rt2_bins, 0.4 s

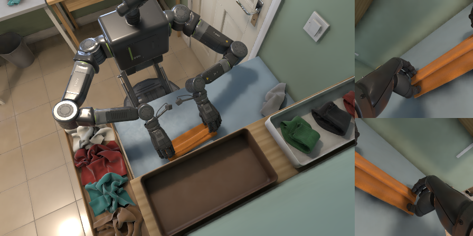R 571 -100 35, 28 2 -96, 96 8 28, 35, tips 15 22 124, 20 74 124, 4 71 125, -12 70 122, -28 72 109. L 555 121 36, 28 2 -96, -96 -7 -28, 35, tips 15 -21 125, 21 -71 125, 4 -71 125, -12 -69 122, -28 -72 109. Base. Camera 846 -160 1043, -37 15 -92, 45 89 -3

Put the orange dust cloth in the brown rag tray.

0 120 127 130 127 141 128 184 128 137 127 129 125 129 128 127 128 128 127 127 128 127 128 120 128 131 128 141 128 168 128 128 128 128 128 128 128 128 128 128 128 128 128 128 128 128 128 128
